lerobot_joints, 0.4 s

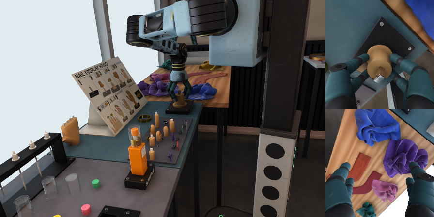R joints 95 73 -84 96 93 -101 -25, 463 -402 1117, 0 0 -100, 67 74 0, 112, tips 19 -66 131, 19 66 131, -19 66 131, -19 -66 131. L joints 84 -8 -110 83 -94 70 -34, 351 -116 902, 0 1 -100, -60 -80 0, 39, tips 19 27 130, 19 -28 131, -19 -26 130, -19 26 131. Torso joints 779. Base. Camera -177 860 1275, 51 -78 -36, -85 -52 -7
{"right_j1.pos": 95.4, "right_j2.pos": 73.5, "right_j3.pos": -83.9, "right_j4.pos": 96.2, "right_j5.pos": 92.8, "right_j6.pos": -100.9, "right_j7.pos": -24.7, "right_grip.pos": 100, "right_thumb_x.pos": 18.6, "right_thumb_y.pos": -65.9, "right_thumb_z.pos": 131.2, "right_index_x.pos": 18.6, "right_index_y.pos": 65.7, "right_index_z.pos": 131.2, "right_middle_x.pos": -18.6, "right_middle_y.pos": 65.7, "right_middle_z.pos": 131.2, "right_ring_x.pos": -18.6, "right_ring_y.pos": -65.7, "right_ring_z.pos": 131.2, "left_j1.pos": 83.7, "left_j2.pos": -8.2, "left_j3.pos": -110.3, "left_j4.pos": 82.8, "left_j5.pos": -94.1, "left_j6.pos": 70.3, "left_j7.pos": -33.8, "left_grip.pos": 35, "left_thumb_x.pos": 19.0, "left_thumb_y.pos": 27.3, "left_thumb_z.pos": 130.2, "left_index_x.pos": 18.6, "left_index_y.pos": -28.3, "left_index_z.pos": 130.6, "left_middle_x.pos": -18.6, "left_middle_y.pos": -26.5, "left_middle_z.pos": 130.4, "left_ring_x.pos": -18.6, "left_ring_y.pos": 26.1, "left_ring_z.pos": 130.5, "t1.pos": 779.3, "forward.pos": 0.0, "left.pos": 0.0, "turn_left.pos": 0.0}

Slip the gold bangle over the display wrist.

{"right_j1.pos": 95.4, "right_j2.pos": 73.5, "right_j3.pos": -83.9, "right_j4.pos": 96.2, "right_j5.pos": 92.8, "right_j6.pos": -100.9, "right_j7.pos": -24.7, "right_grip.pos": 100, "right_thumb_x.pos": 18.6, "right_thumb_y.pos": -65.8, "right_thumb_z.pos": 131.2, "right_index_x.pos": 18.6, "right_index_y.pos": 65.7, "right_index_z.pos": 131.2, "right_middle_x.pos": -18.6, "right_middle_y.pos": 65.7, "right_middle_z.pos": 131.2, "right_ring_x.pos": -18.6, "right_ring_y.pos": -65.7, "right_ring_z.pos": 131.2, "left_j1.pos": 87.7, "left_j2.pos": -6.6, "left_j3.pos": -106.7, "left_j4.pos": 86.5, "left_j5.pos": -91.4, "left_j6.pos": 73.7, "left_j7.pos": -33.1, "left_grip.pos": 43, "left_thumb_x.pos": 19.1, "left_thumb_y.pos": 34.7, "left_thumb_z.pos": 131.4, "left_index_x.pos": 18.6, "left_index_y.pos": -34.2, "left_index_z.pos": 131.2, "left_middle_x.pos": -18.6, "left_middle_y.pos": -34.4, "left_middle_z.pos": 131.6, "left_ring_x.pos": -18.6, "left_ring_y.pos": 34.7, "left_ring_z.pos": 131.5, "t1.pos": 779.4, "forward.pos": -0.2, "left.pos": 0.0, "turn_left.pos": 0.0}
